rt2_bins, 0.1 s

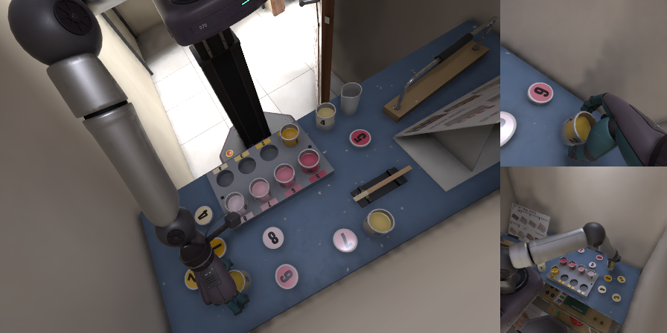R 651 -270 62, 0 -1 -100, 100 -4 0, 68, tips 15 5 125, 24 89 126, 6 88 125, -10 40 66, -21 39 60. Base. Camera 733 -88 697, -47 -2 -88, 43 87 -25

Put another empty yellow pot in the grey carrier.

0 128 128 128 129 129 128 91 128 129 128 128 127 128 128 126 128 128 128 128 128 128 128 128 128 128
